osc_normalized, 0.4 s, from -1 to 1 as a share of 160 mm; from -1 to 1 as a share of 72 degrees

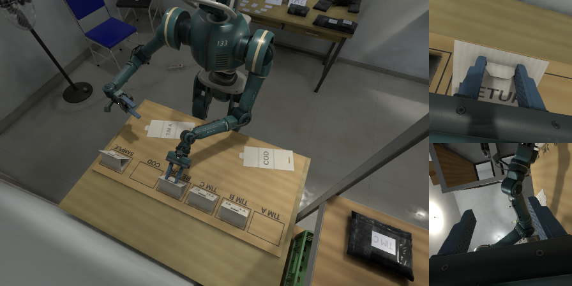R 437 -252 217, 27 96 0, 0 0 -100, 70. L 629 43 88, 87 1 -50, 2 -100 2, 39. Base. Camera 896 394 1050, -47 -23 -85, -43 90 0

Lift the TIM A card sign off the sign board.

[0.000, 0.000, 0.000, 0.000, 0.000, 0.000, -0.28, -0.014, -0.001, 0.010, 0.000, 0.000, 0.000, 0.09, 0.000, 0.000, 0.000]
